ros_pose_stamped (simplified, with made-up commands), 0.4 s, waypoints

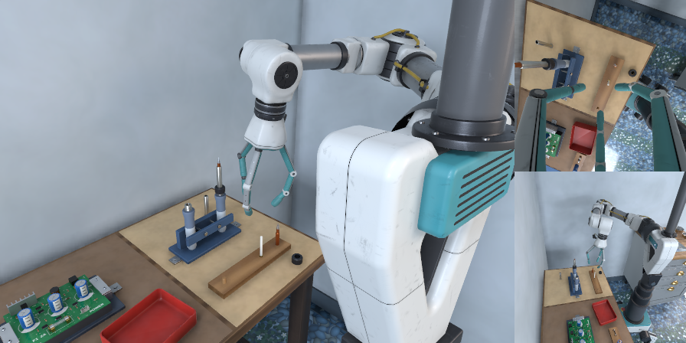R 407 -68 165, 13 4 -99, -99 0 -13, 66, tips 0 -40 200, 34 20 200, -34 20 200. Base. Camera -129 336 564, 72 -54 -44, -60 -80 1
pose: {position: {x: 0.4067, y: -0.0683, z: 0.1649}, orientation: {x: -0.708, y: 0.703, z: -0.034, w: 0.061}}
gripper: {position: 0.0664}
thumb: {thumb_x: 0.0000, thumb_y: -0.0399, thumb_z: 0.1997}
index: {index_x: 0.0340, index_y: 0.0200, index_z: 0.1996}
middle: {middle_x: -0.0340, middle_y: 0.0200, middle_z: 0.1996}
base: {forward: 0.0000, left: 0.0000, turn_left: 0.000}

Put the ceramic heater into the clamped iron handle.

pose: {position: {x: 0.3955, y: -0.0731, z: 0.1018}, orientation: {x: -0.705, y: 0.710, z: -0.004, w: 0.000}}
gripper: {position: 0.0681}
thumb: {thumb_x: 0.0000, thumb_y: -0.0401, thumb_z: 0.2001}
index: {index_x: 0.0348, index_y: 0.0206, index_z: 0.1997}
middle: {middle_x: -0.0348, middle_y: 0.0206, middle_z: 0.1997}
base: {forward: 0.0000, left: 0.0002, turn_left: 0.000}
